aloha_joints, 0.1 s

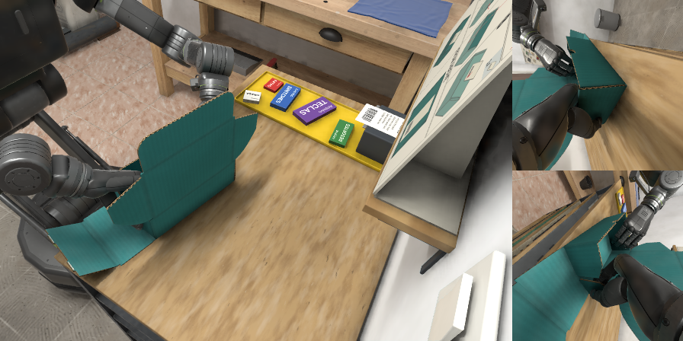R joints 82 47 -78 105 72 -50 -39, 557 -120 37, 54 -10 -84, 7 99 -7, 1, tips 13 34 125, 21 50 125, 4 51 123, -13 49 122, -27 49 109. L joints 54 28 -36 93 69 -68 -80, 594 88 28, 66 -12 -74, 22 98 4, 4, tips 10 -40 121, 20 -58 124, 4 -59 124, -12 -59 121, -28 -60 109. Torso joints 218. Base. Camera 889 -317 611, -28 57 -77, 86 51 7
[0.937, 0.484, -0.622, 1.629, 1.204, -1.183, -1.393, 0.04, 0.010, -0.040, 0.121, 0.020, -0.058, 0.124, 0.004, -0.059, 0.124, -0.012, -0.059, 0.121, -0.028, -0.060, 0.109, 1.435, 0.813, -1.361, 1.826, 1.265, -0.868, -0.675, 0.01, 0.013, 0.034, 0.125, 0.021, 0.050, 0.125, 0.004, 0.051, 0.123, -0.013, 0.049, 0.122, -0.027, 0.049, 0.109, 0.218, 0.000, 0.000, 0.000]

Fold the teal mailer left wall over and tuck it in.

[0.934, 0.480, -0.645, 1.648, 1.132, -1.176, -1.342, 0.00, 0.018, -0.063, 0.111, 0.020, -0.046, 0.120, 0.004, -0.052, 0.122, -0.012, -0.057, 0.120, -0.028, -0.059, 0.108, 1.444, 0.815, -1.356, 1.836, 1.274, -0.883, -0.666, 0.03, 0.014, 0.035, 0.124, 0.021, 0.055, 0.127, 0.004, 0.055, 0.123, -0.014, 0.052, 0.122, -0.027, 0.053, 0.109, 0.218, 0.000, 0.000, 0.000]
